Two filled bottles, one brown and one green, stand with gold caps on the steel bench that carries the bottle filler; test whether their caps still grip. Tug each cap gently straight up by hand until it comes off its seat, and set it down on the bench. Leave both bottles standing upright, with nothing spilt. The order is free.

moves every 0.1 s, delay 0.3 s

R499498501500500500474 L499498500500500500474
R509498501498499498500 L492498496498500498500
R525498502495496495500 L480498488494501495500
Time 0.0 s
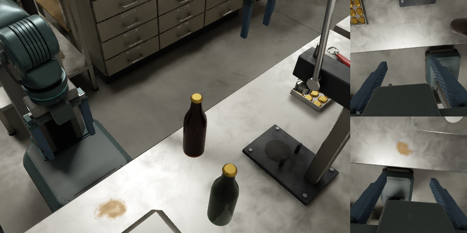C550 R447635344499600500423500436080e430572362 L554635439500600500423500436080e531572450

R539497504492494492500 L470496482491501492500
R547495504490493490500 L465495479489501491500
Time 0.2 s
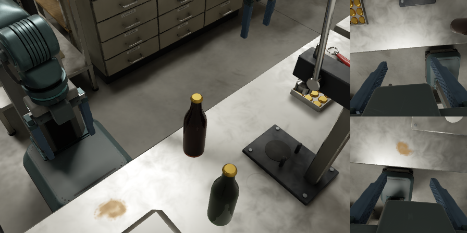C550 R447635344499600500423500436080e430572362 L554635438500600500423500436080e531572450

R551493504489493489500 L462493477488502491500
R552491504489493488500 L462491477488502491500
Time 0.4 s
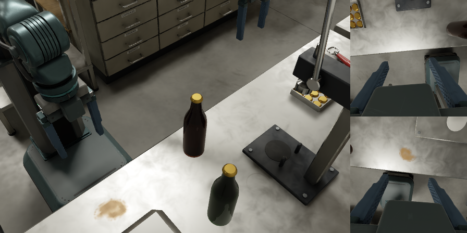C550 R454635344504600495426500433066e432572364 L549635435504600494423500437067e526572450

R551489505490493488500 L463489477488501491500
R550488505490493488500 L463488477488501491500
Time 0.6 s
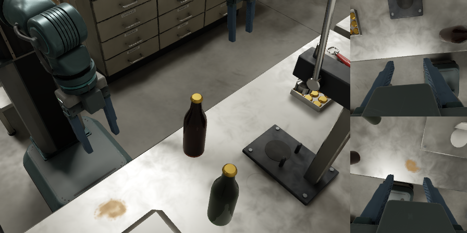C550 R465634345512599488430500429054e437572368 L541634430511598486422500437054e515572451

R551486504490493488500 L463486477488501491500
R551484504491492488500 L464484477488502491500
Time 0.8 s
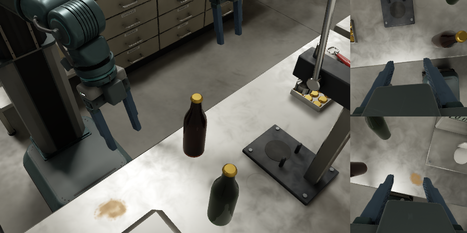C550 R477633346521596481433500425054e443572372 L533633425518596477421500438054e503572452

R550483504491492488500 L464483478488502491500
R549481505492493487500 L464482478488501491500
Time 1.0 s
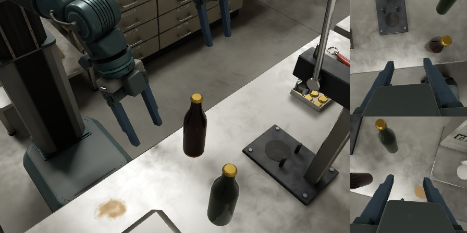C550 R488630347530592476437500422054e447572376 L525630420524592469421500439054e492572454

R543482504493494488500 L468483481490501492500
R533484503494495491500 L475485485492501494500
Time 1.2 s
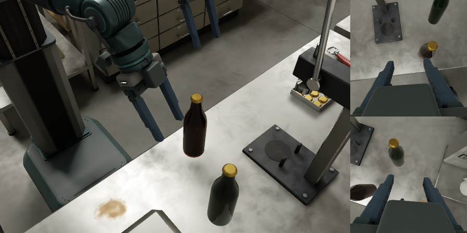C550 R499627348540587472442500418054e452572379 L518627415530587461420500440054e481572455

R520489502496497494500 L484490491494501497500
R508494502
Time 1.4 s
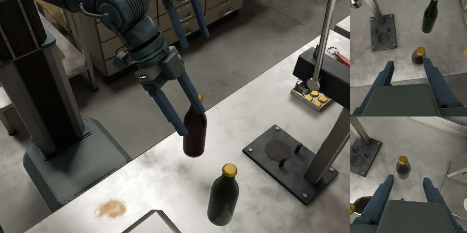C550 R510624349549582469446500416054e457572381 L510624410535581454420500440054e471572456

hold
hold
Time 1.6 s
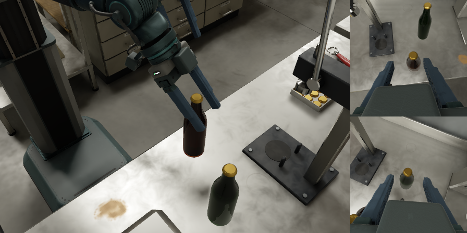C550 R517621349554577468449500414054e461572382 L506621407538577449419500441054e464572456

hold
hold
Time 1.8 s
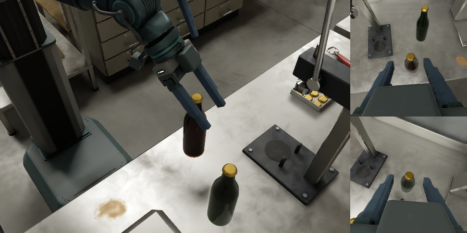C550 R518621349555576467450500414054e462572383 L505621407538577448419500441054e462572457

hold
R497498501 L497498501
hold
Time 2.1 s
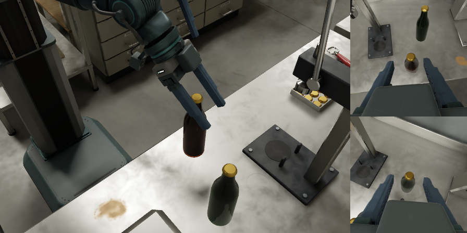C550 R518621349556576467450500414054e462572383 L505621407537577448419500441054e463572457

hold
hold
L499499501
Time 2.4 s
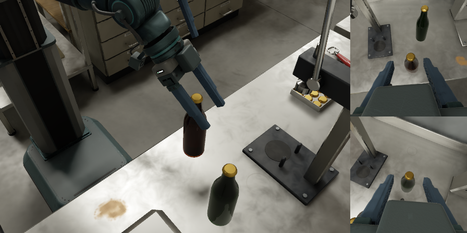C550 R518621349556576467450500414054e461572383 L505621407538577448419500441054e462572457

R499501501e500503499 L499501501e500503500
R498507501e500509499 L499507501e500509500
R498514501e499516500 L499514501e499516500
R499520500e501520499 L499520501e500520499
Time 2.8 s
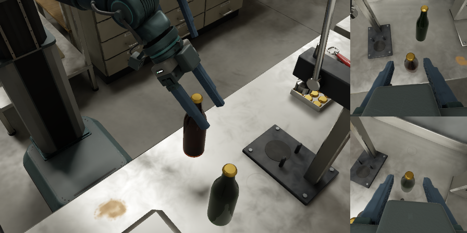C550 R518621349556576467450500414054e461572383 L505621407537577448419500441054e462572457

R499525500e502522498 L499525501e501522498
R499528501e503522497 L499528501e502522496
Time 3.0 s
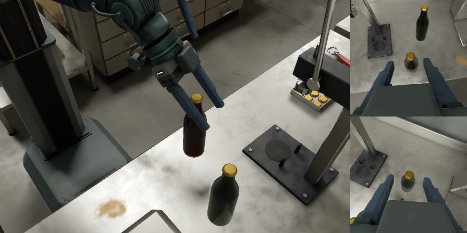C550 R517622349556577467450500414054e461574383 L505622407538577448419500441054e462574457

R499525501e502522499 L498525500e501522498
R499524501e500522499 L498524500e500522499
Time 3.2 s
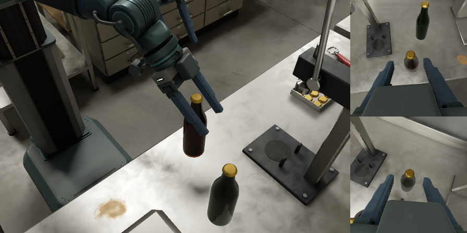C550 R517627349555577467450500414054e461578383 L505627407537577448419500441054e462578457

R498524501e500522499 L498524501e500522499
R499523501e500522499 L499524501e500522499
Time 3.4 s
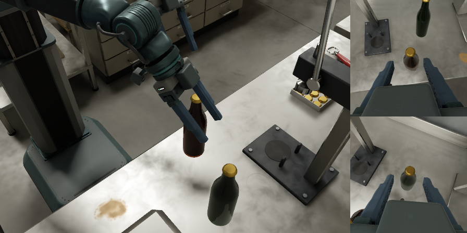C550 R517632349554578468450500414054e462583382 L505632407537578449419500441054e463583456

R499523501e500522499 L499524501e500522499
R499523501e500522499 L499523501e500522500
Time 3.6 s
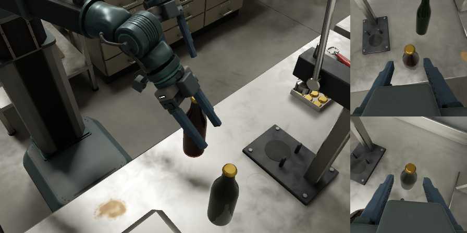C550 R518637349554578468450500414054e462588382 L505637407537578449419500441054e463588456

R499524501e500522499 L499523501e500522499
R499523501e500522499 L499523500e500522499
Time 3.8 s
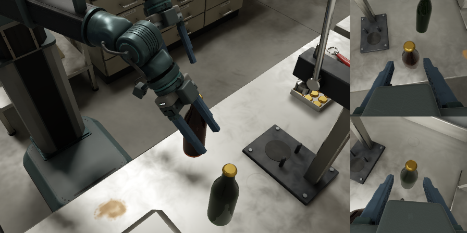C550 R517642349554578468450500414054e462593382 L505642407537578449419500441054e463593456

R499522500e499522499 L499522500e500522499
R499518500e497522501 L499518501e498522502
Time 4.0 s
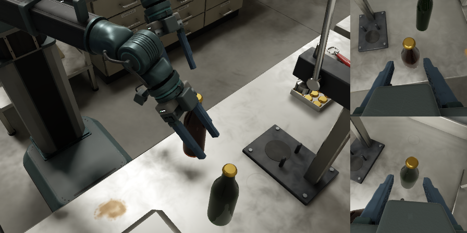C550 R517647349554578468450500414054e462598382 L505647407537578449419500441054e463598456

R498512501e497516501 L499512501e498516502
hold
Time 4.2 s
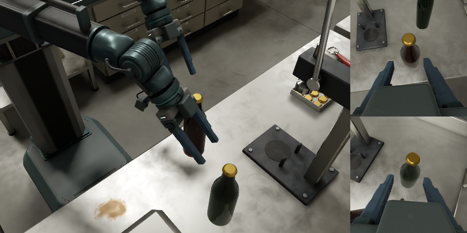C550 R518652349554578468450500414054e462603382 L505652407537578449419500441054e463603456

hold
hold
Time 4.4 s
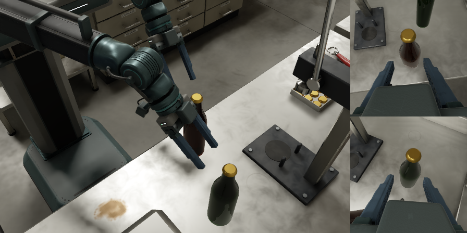C550 R518657349555577468450500414054e462608382 L505657407537577448419500441054e462608457

hold
R509496492499500498500 L506496489498500498500
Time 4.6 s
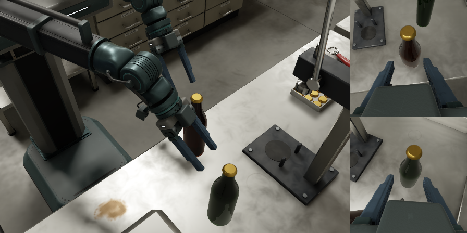C550 R517658349556576467450500414054e461610383 L505658407538577448419500441054e462610457

R519493483498500496500 L513493477497500497500
R524493480498500496500 L517493472497500497500
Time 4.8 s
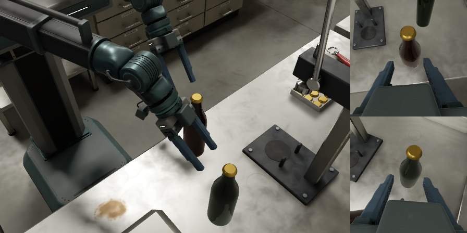C550 R517658349556577467450500414054e461610383 L505658407538577448419500441054e462610457

R523494482 L516494474498500498500
R517496488 L512495481
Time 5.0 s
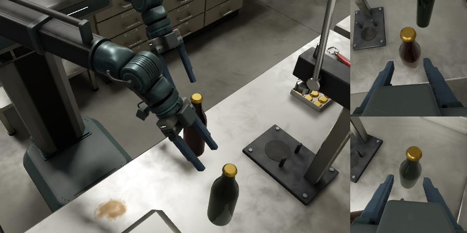C550 R519658348556576467450500414054e462610382 L506658405538576447419500441054e463610456

R511497493 L507497488
L503498495
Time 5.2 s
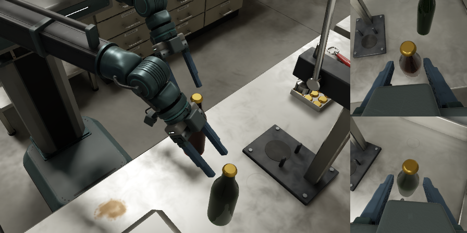C550 R524657344559574466450500414054e466610378 L510657399540574445419500441054e466610451

R500497500 L500498499
hold
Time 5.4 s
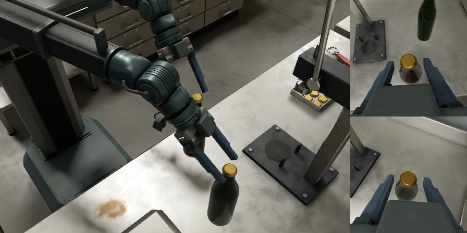C550 R529656341559573466450500414054e470610375 L513656394541573445419500441054e469610447

R499498500
hold
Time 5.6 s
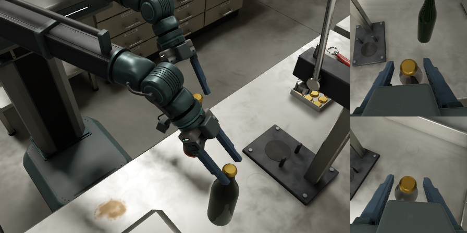C550 R530656340559573466450500414054e472610374 L514656393541573445419500441054e470610445

hold
R499498501500500500460 L499498500500500500460
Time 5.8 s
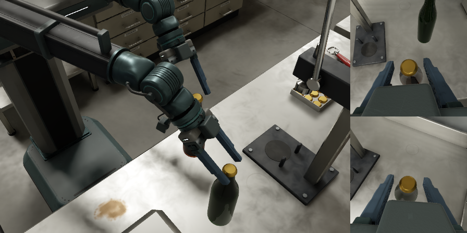C550 R530656340559573466450500414054e472610374 L514656393541573445419500441054e470610445

R499498501500500500460 L499498501500500500460
R499498501500500500460 L499498501500500500460
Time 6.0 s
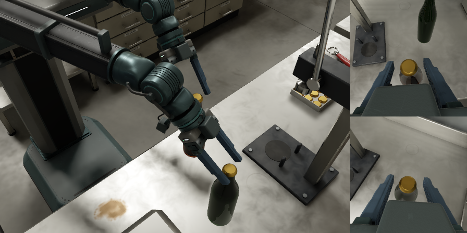C550 R530656340559573466450500414054e472610374 L514656393541573445419500441054e470610445

hold
R499498500500500500460 L499498500500500500460
R499498500500500500464 L499498500500500500490
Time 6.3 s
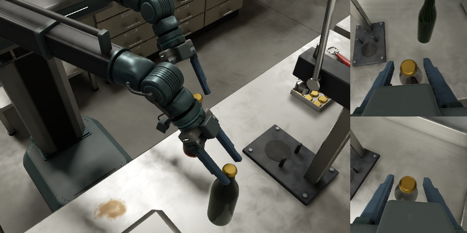C550 R530656340559573466450500414054e472610374 L514656393541573445419500441054e470610445

L499498500500500500490
L499498501500500500490
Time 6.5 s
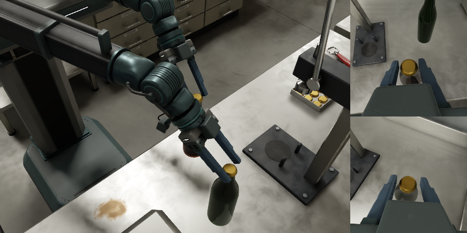C550 R530656340559573466450500414035e472610374 L514656393541573445419500441033e470610445

R499497500499500499500 L499497501499500499500
R499495500499500498500 L499495501498500499500
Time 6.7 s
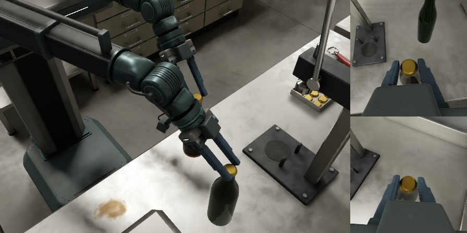C550 R530656340559573466450500414032e472610374 L514656393541573445419500441033e470610445

R498493501498500497500 L499493500497500498500
R498491501497500496500 L499492501496500497500
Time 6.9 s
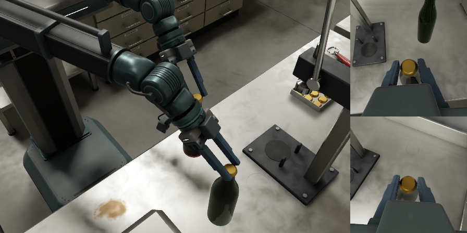C550 R530656340559573466450500414032e472610374 L514656393541573445419500441033e470610445

R499489501497500495500 L498490501496500497500
R499488501497500494500 L498488501495500496500
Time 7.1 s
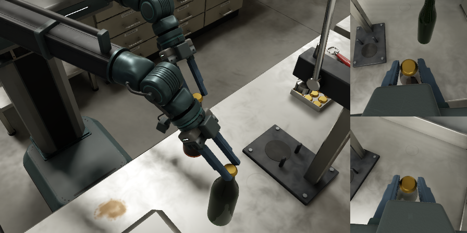C550 R530655340560572465450500414032e471610375 L514655393541572444419500441033e470610446

R499489501497500495500 L499490501496500497500
L499494501
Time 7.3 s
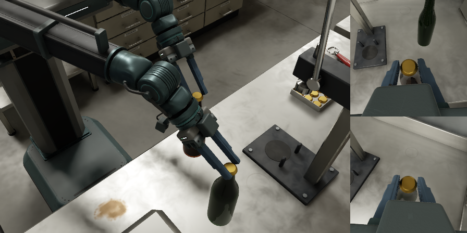C550 R530654340562570464450500414032e470610376 L514654393542569442419500441033e469610447

L499497500499500500500
L499498500
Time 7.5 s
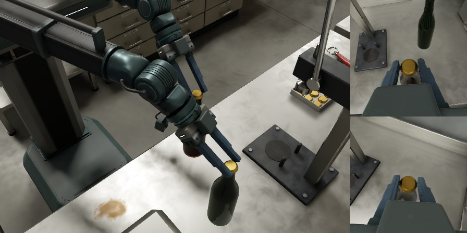C550 R530652340565566462450500414032e468610377 L514652393544566439419500441033e468610449

hold
hold
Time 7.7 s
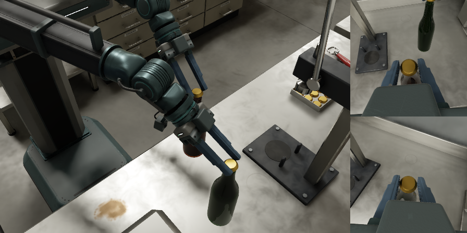C550 R530651340566564461450500414032e467610377 L514651393545564438419500441033e467610450

hold
hold
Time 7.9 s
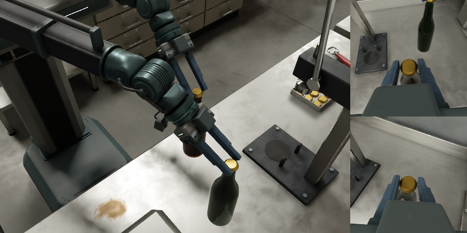C550 R530651340566564461450500414032e467610377 L514651393545564438419500441033e467610450

hold
R486498507 L511498517500494499500
R472499513501501500500 L522499532501489500500
R466502516502501502500 L525504538503487502500
R467507515503501505500 L526510537506487504500
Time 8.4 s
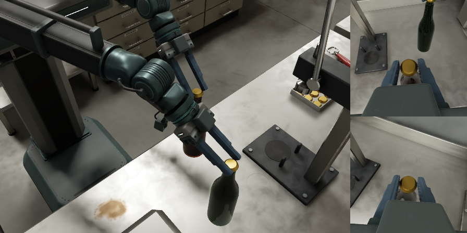C550 R530651340566564461450500414032e467610377 L514651393546564438420500440033e467610450

R468512513504501507500 L526512536506487506500
R468514513505501508500 L525512536506487507500
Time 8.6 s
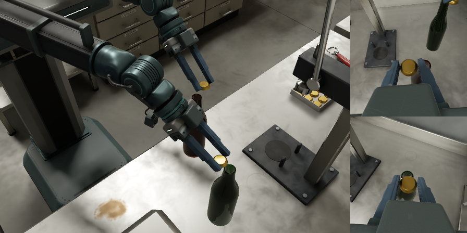C550 R523651343566565461449500414032e462610380 L520651402551565443426500433033e468610453

R470513514505501508500 L523511534506488506500
R474511512504501507500 L519509529505490506500
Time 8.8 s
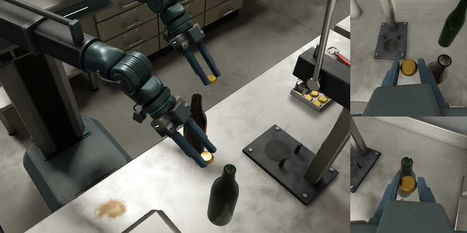C550 R516653346563568463448500414032e457610383 L526654409553569451432500426033e472610455

R484506507503500505500 L511505517503494504500
hold
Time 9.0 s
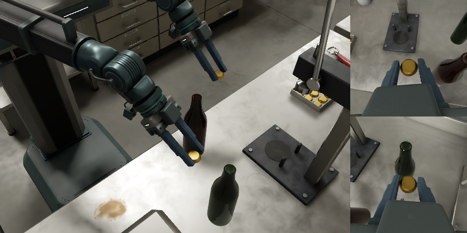C550 R509656349558574465448500415032e453610384 L532657417554574459440500420033e476610457

L499498501
hold
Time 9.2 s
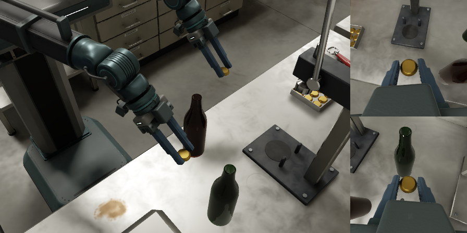C550 R504659351554577467447500415032e450610386 L536659422553577465445500417033e480610459

R499498501
R499501501 L499500500
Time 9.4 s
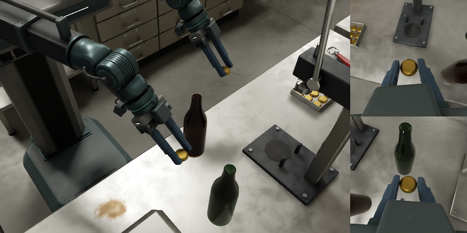C550 R504659352553578467448500415032e449610385 L536659423553578466446500416033e482610459

R499505501e500507500 L499505500e500507499
R499511500e500513501 L498511500e499513500
R499516500e500518500 L498516501e499518500
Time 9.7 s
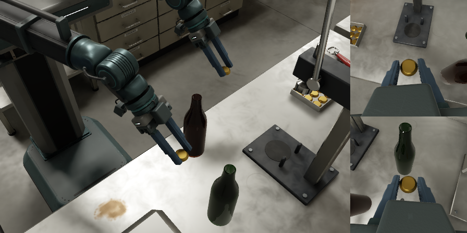C550 R504659352553578467448500415032e449610385 L536659423553577466445500416033e481610459

R499521501e501520500 L499521501e501520499
R499525501e502522499 L499525501e503522498
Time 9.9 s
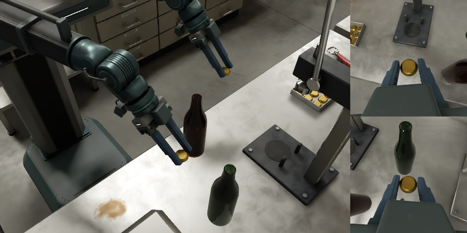C550 R504660352553578467448500415032e449611385 L536660423553578466445500416033e482611459

R499526501e503522499 L499526500e503522498
R498525500e502522499 L499525500e502522498
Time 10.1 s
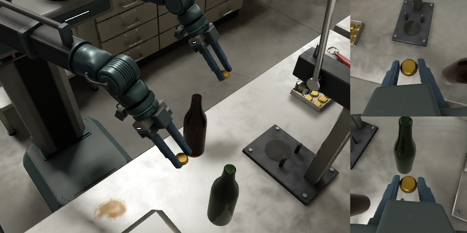C550 R504664352553578467448500415032e450615385 L536664423553578466445500416033e481615459

R498525500e501522499 L499525501e501522499
R499524501e501522500 L498524501e500522500
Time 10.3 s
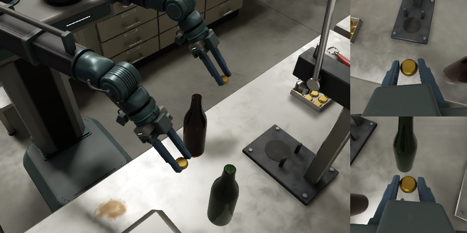C550 R504669352553579468448500415032e450620385 L536669423553578466445500416033e482620458

R499523501e500522500 L499523500e500522500
R499524500e501522500 L499524500e501522499
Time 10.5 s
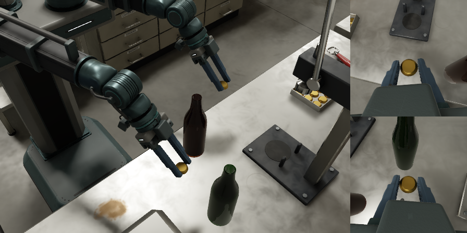C550 R504675352552579468448500415032e450625385 L536674423552579467445500416033e482625458

R499525500e501522499 L499524501e501522499
R499524501e501522500 L499524501e500522500
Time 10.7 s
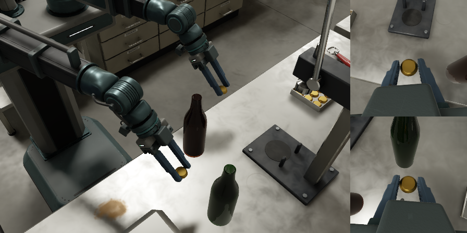C550 R504680352552579468448500415032e450630385 L536680423552579467445500416033e482630458

R499523501e500522501 L499523501e500522500
R499524501e500522500 L499524500e500522499
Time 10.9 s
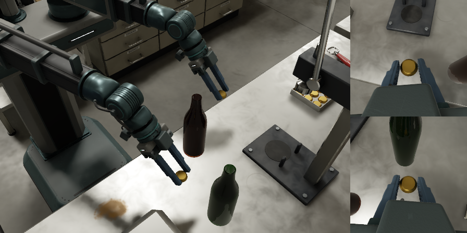C550 R504685352552579468448500415032e450635385 L536684423552579467445500416033e482635458

R499524500e501522499 L499524500e501522499
R499524500e501522500 L499524500e500522499
